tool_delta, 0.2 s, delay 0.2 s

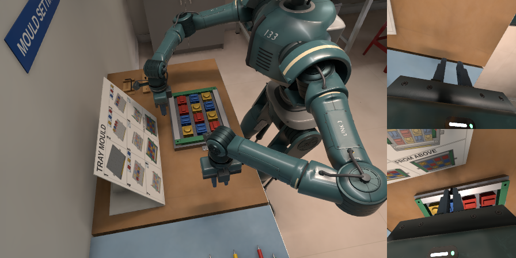R -168 737 735, 0 100 0, -16 0 99, 8. L 40 714 388, 0 100 0, 99 0 16, 26. Base. Camera 832, -5 76 65, 100 6 0

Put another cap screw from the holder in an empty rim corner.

R472407497500500500492 L500500500 B500500500
